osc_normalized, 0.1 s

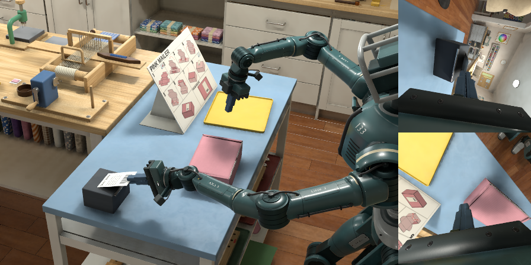R 555 -212 182, 17 0 -99, -75 65 -12, 0. L 784 190 115, 94 -11 -31, 31 -2 95, 0. Base. Camera 285 1454 1199, 18 -81 -56, -97 -24 3

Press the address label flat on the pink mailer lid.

[0.000, 0.000, 0.000, 0.000, 0.000, 0.000, 1.00, -0.043, 0.000, 0.102, 0.006, 0.025, 0.001, 0.99, 0.000, 0.000, 0.000]
